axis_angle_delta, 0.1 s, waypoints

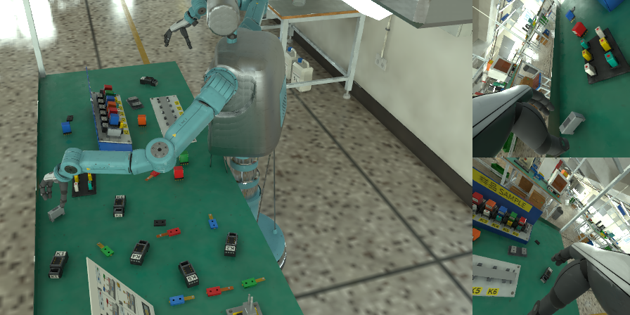R 408 -390 1076, 0 0 -100, 100 0 0, 96, tips 15 -12 123, 21 106 124, 4 106 125. L 568 557 875, 10 24 -97, -92 40 0, 58, tips 15 -10 124, 21 -83 125, 4 -83 125. Base. Camera -273 1662 1993, 15 -79 -59, -98 -20 3

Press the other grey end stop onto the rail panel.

right position: 0.0 0.0 0.0; rotation: -0.75 0.66 -0.02 0.1; thumb: 0.0 0.0 0.0; index: 0.0 0.0 0.0
left position: 0.0 0.0 0.1; rotation: 0.15 -0.89 -0.43 0.4; gripper: 5.8; thumb: 0.0 0.0 0.0; index: 0.0 0.0 0.0; middle: 0.0 0.0 0.0
base: 0.1 0.0 -0.3
